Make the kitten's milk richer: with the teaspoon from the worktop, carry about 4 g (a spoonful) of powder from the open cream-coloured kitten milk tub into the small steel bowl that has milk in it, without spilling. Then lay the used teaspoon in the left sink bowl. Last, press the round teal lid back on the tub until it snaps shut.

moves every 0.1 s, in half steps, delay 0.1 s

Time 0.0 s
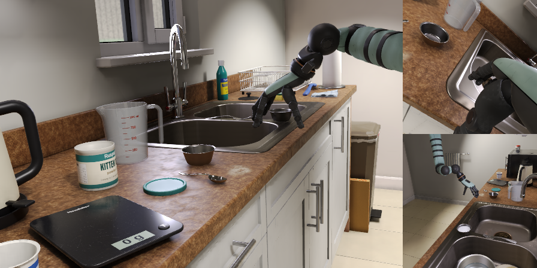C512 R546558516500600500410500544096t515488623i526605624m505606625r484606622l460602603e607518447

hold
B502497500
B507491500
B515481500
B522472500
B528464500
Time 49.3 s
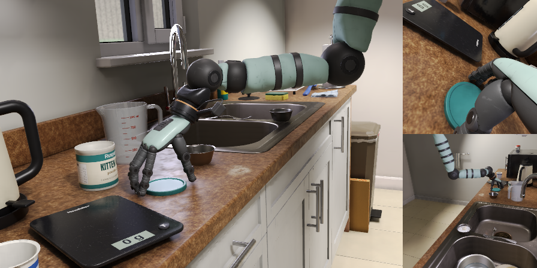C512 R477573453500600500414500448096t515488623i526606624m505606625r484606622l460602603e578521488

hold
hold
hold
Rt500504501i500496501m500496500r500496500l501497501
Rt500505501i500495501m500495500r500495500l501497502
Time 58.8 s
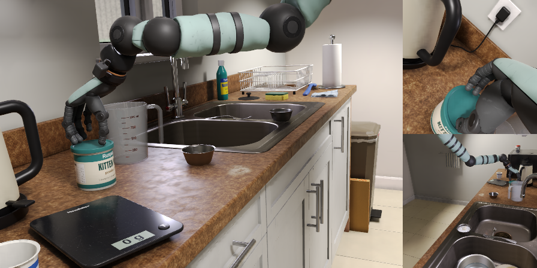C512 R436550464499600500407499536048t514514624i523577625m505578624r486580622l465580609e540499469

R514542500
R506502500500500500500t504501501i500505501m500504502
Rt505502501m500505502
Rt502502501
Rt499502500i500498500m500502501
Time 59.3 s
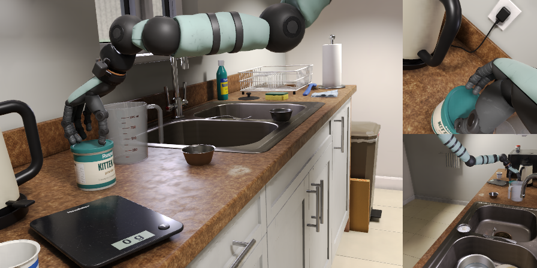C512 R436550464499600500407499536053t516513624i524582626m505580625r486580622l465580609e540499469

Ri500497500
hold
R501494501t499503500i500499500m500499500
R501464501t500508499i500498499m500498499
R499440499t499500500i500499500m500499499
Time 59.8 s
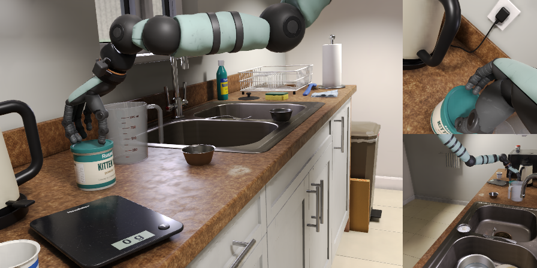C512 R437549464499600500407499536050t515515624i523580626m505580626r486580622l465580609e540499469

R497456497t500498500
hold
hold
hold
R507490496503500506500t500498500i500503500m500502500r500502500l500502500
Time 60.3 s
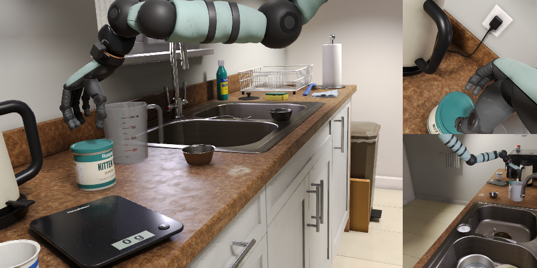C512 R437541464499600500407499536050t515514624i523579626m505579625r486580622l465580609e538497467

R517480492505500514500t500494500i501506500m500506500r500505500l499503500
R534474484508500520500t500491500i501509500m500509500r499509500l499506500
R546468478509500524500t500489500i501511500m500511500r499511500l499507500
R553468474511500526500t500488500i501511500m500511500r499511500l498508499
R554468476511500526500t500488500i501511500m500511500r499511500l498508497
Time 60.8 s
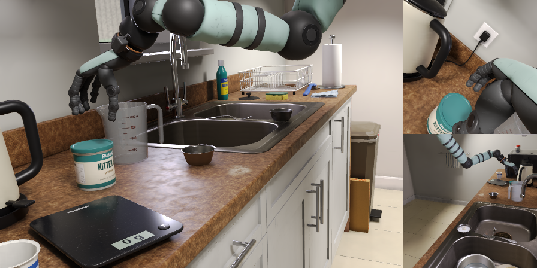C512 R444534460482598506408481535070t515504624i524590626m505590625r485590622l463588609e547504465

R546474478509500521500t500488500i501509500m500511500r499510500l498510496
R534480484507502516500t500489499i501510499m500511500r499508500l498510495
R517488492504502510500i501507499m500508500r499507500
Rr500505500l499506497
hold
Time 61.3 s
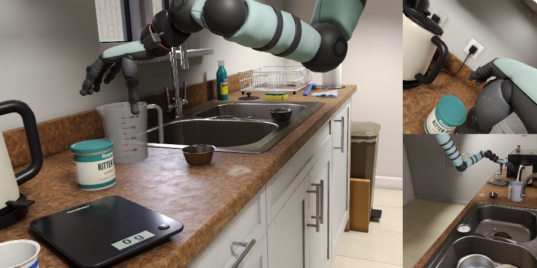C512 R453529456467594512413465535096t515488623i526605625m505605625r484604622l461598605e560510464

hold
hold
hold
hold
hold
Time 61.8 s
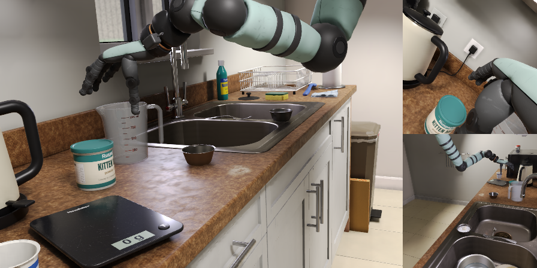C512 R452529456467594512413465535096t515488623i526605625m505606625r484606622l460602603e560510464

hold
hold
hold
hold
hold
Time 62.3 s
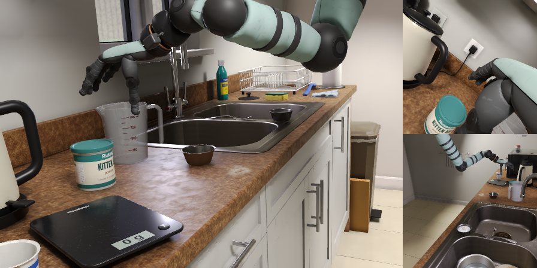C512 R452529456467594512413465535096t515488623i526605625m505606625r484606622l460602603e560510464

done
